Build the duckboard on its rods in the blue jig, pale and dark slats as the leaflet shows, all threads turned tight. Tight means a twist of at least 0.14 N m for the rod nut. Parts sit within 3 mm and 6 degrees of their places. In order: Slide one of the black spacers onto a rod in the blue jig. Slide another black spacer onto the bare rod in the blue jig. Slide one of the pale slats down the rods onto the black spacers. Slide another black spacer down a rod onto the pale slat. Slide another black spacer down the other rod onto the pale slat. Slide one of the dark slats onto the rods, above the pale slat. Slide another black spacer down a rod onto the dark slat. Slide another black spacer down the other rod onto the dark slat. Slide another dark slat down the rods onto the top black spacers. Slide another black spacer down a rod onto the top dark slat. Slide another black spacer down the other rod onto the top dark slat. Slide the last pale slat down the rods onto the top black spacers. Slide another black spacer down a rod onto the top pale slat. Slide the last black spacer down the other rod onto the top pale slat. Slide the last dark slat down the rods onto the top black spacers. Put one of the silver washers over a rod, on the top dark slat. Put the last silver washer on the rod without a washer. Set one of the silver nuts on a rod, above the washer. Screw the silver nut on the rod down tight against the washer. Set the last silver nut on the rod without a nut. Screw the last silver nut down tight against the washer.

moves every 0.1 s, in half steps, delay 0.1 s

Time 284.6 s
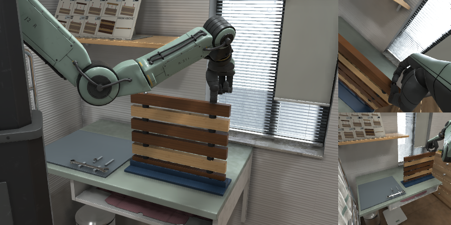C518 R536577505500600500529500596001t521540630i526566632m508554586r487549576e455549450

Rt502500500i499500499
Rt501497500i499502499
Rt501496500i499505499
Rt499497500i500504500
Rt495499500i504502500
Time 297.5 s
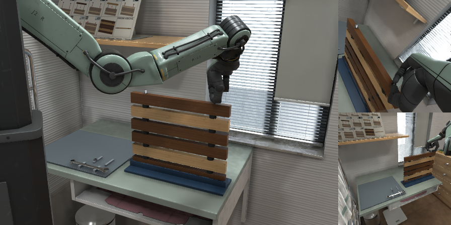C518 R536577505500600500504500600001t522539629i525565632m509554576r487551567e460544451

R500502500500538500500
R499502499500538500500
R499502499500538500500
R497502500500538500500
R497502500500538500500
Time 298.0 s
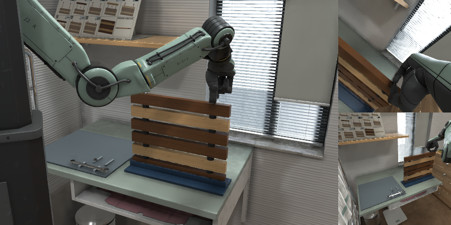C518 R536577504500600500539500592001t521539629i525565632m509554576r487551567e452551450

R497502500500538500500
R497502500499538499500
R497502500499538499500
R497502500500538500500
R497502500500538500500
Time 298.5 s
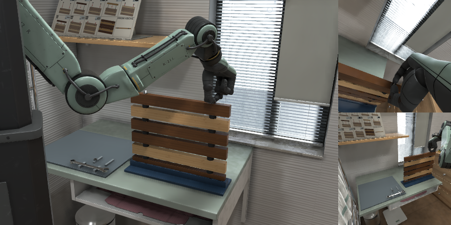C518 R537577504500600500569500572001t521539629i525565632m509554576r487551567e445555451

R497502500499536501500
R496502501499536501500
R496502501500538500500
R494502500499538499500
R494502500499538499500
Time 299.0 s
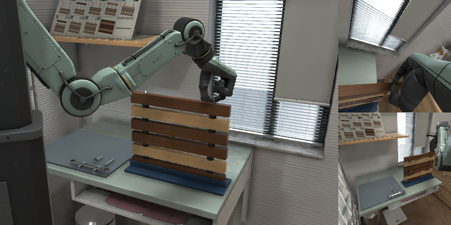C518 R537577504500600501589500547001t521539629i525566632m509554576r487551567e441557453

R496502501499538501500
R496502501499538501500
R496502501500534500500
R496502501500528500500
R496502501499516501500
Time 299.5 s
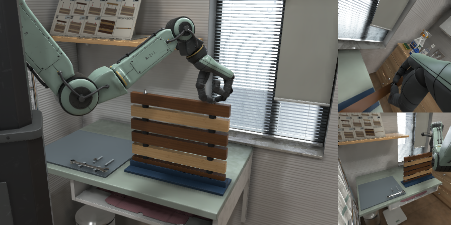C518 R536577503500600501599499511001t520539629i525566632m509554576r487551567e439557457

hold
hold
R500500500500500500500
hold
hold
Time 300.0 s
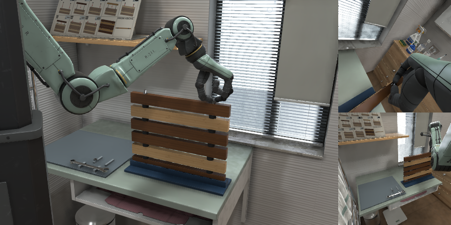C518 R536577503500600501600500507001t520539629i525566632m509554576r487551567e439557458

hold
Rt504516492i503484489
Rt502507497i502493496
Rt499500500i499500500
Rt499499500i499501500
Ri499501500
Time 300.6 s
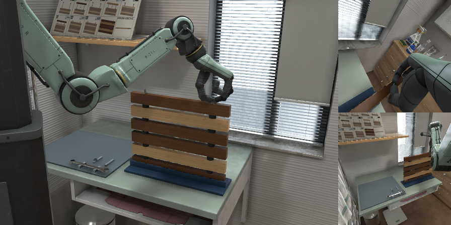C518 R536577503500600501600500507002t520539629i525566632m509554576r487551567e439557458

Rt500498500i500502500
Rt500497500i499503500
Rt501494500i499507500m500499503r500499502
Rt502494500i499510499m500499507r500498506
Rt501497500i499507499m500500507r500497508
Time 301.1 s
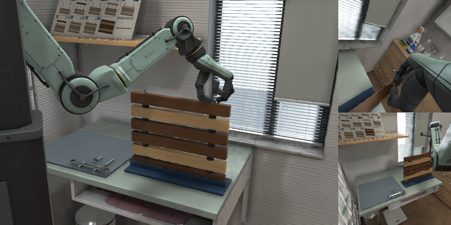C518 R536577503500600501600500507009t521534629i524572632m509553578r487551568e439557458

Rt501501500m499500507r500498508
Rt501503500m499500507r500499506
Rt501503500r500500504
hold
hold
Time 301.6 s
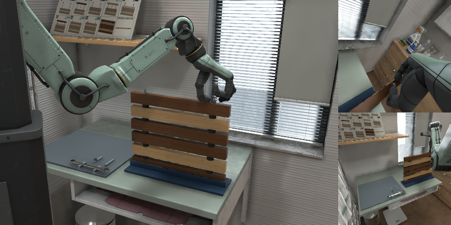C518 R536577503500600501600500507010t522535629i523577631m508553588r487548579e439557458

R496502501499486499500m500500501r500500501
R493504501497470500500
R494502500499454501500
R499500501500440500500
R501500501500436500500
